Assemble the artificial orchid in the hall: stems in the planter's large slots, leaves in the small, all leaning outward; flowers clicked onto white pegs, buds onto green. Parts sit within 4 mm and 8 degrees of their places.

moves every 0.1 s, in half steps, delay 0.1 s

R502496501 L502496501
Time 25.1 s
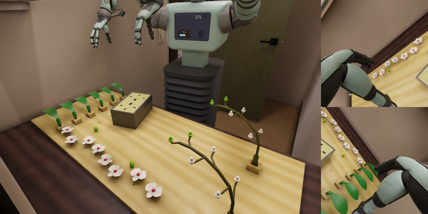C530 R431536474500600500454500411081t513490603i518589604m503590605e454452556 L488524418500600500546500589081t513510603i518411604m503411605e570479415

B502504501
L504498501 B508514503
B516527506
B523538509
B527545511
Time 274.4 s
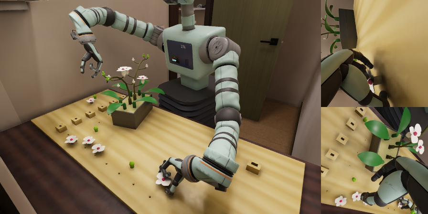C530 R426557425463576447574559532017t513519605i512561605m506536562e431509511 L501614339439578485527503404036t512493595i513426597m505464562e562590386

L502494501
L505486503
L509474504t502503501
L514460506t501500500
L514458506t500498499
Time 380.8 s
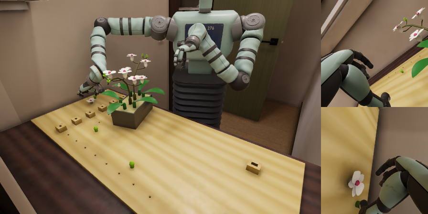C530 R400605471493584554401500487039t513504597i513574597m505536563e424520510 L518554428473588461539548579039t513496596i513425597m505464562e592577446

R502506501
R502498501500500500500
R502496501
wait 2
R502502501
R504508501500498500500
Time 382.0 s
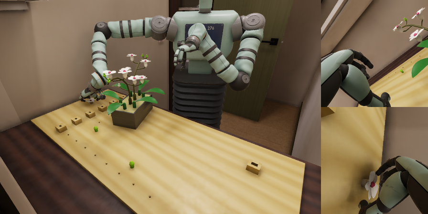C530 R401612471494584554401500488039t513504597i513574597m505536563e424525507 L518554428473588461539548579039t513496596i513425597m505464562e591578446

R502502501t500507495i500493495
R502500501t501508497i500496498
R502502501t500502500i500497499m500500499
Rt500500499i500498499
Rt501504499i501495499
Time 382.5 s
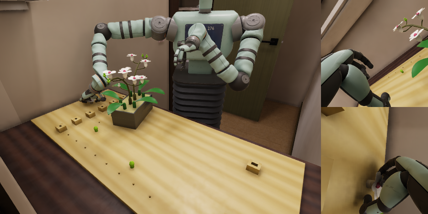C530 R401614471493584554401500487027t513512591i513567592m505536563e424527506 L518554428473588461539548579039t513496596i513425597m505464562e591578446

Rt500503499i500498500
Rt500502499i500498500
Rt500503500i500495500
hold
Ri501495500
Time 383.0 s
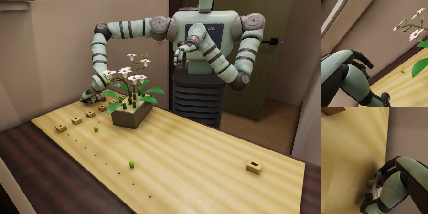C530 R401615471493584554401500487021t513515590i514562591m505536562e424527506 L518554428473588461539548579039t513496596i513425597m505464562e591578446

Rt501503500i501495500
Ri501495500
Rt500504500i500495500
Rt500504500i500495500
Rt500504500i500496500
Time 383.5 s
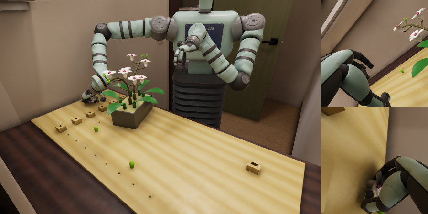C530 R401615471493584554401500488013t514520591i515554591m505536562e424527506 L518554428473588461539548579039t513496596i513425597m505464562e591578446

Rt501504500i501495500
Rt501504500i501495501
Rt501504500
Rt500501500i500499500
Rt500501499i500498498
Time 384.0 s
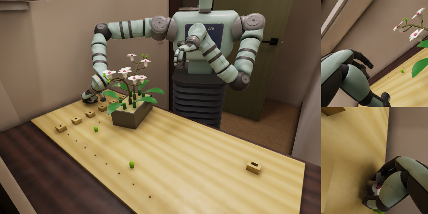C530 R401615471493584554401500487006t515525591i516549593m505536562e424527506 L518554428473588461539548579039t513496596i513425597m505464562e591578446

Rt500502498i500496497m500500497
hold
R502490501t501504498i501496498
R502482501t500503499m500500497
R502474501
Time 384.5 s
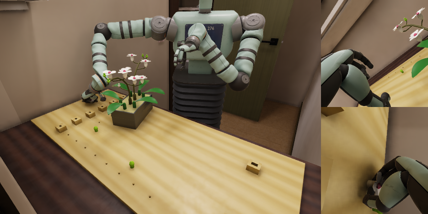C530 R401614471493584554401500487004t515526590i515548591m506536559e424526507 L518554428473588461539548579039t513496596i513425597m505464562e591578446

R502470501m500500497
R502468501
R501470502
R501480502m500501498
hold
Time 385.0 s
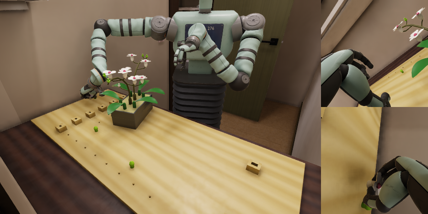C530 R401607471493584554401500487004t515526590i516548591m506536556e424522509 L518554428473588461539548579039t513496596i513425597m505464562e591578446

hold
R502496501
hold
R502492501504496499500
R502488499507492496500
R501482498512486490500
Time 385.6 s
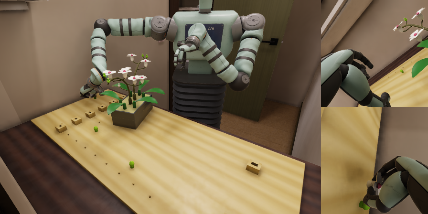C530 R401606471493583555401501485004t515526590i516548591m506537554e424521509 L518554428473588461539548579039t513496596i513425597m505464562e591578446

R501480498515480487500
R501478496516476485500
R501476496518474482500
R503474495520472482500
R503474495517472480500
